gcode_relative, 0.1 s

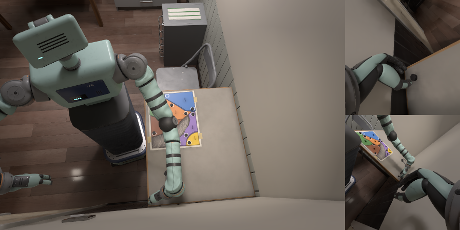R 402 -198 359, 0 1 -100, 27 96 1, 15, tips 13 25 105, 18 53 105, 3 54 105. L 587 164 41, 10 0 -100, -19 98 -2, 27, tips 13 -20 104, 20 -59 105, 6 -59 105. Base. Camera 572 207 1137, -33 15 -93, 30 95 4

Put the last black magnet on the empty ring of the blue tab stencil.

T1 G91 G1 X0.0 Y0.0 Z0.0 A0.0 B0.0 C0.0 S15.3
T2 G91 G1 X0.0 Y0.1 Z-9.0 A0.3 B-0.3 C-0.5 S23.8
T2 M100 (thumb) -0.1 -2.0 0.0
T2 M100 (index) 0.0 2.8 -0.1
T2 M100 (middle) 0.5 2.4 0.3
